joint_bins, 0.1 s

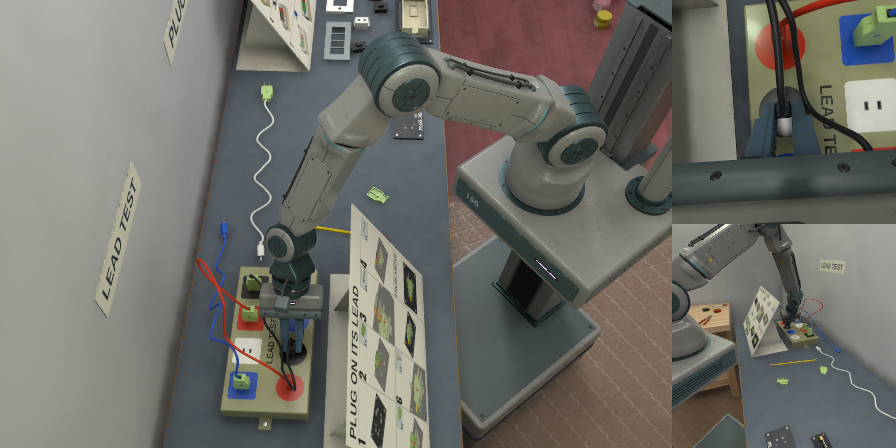R joints 23 52 8 102 58 27 -123, 623 -60 67, 33 40 -85, 78 -63 0, 13. Torso joints 598. Base. Camera 844 381 1238, -32 -44 -84, -80 60 -1

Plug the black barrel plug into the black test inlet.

128 130 129 127 128 127 127 0 128 128 128 128
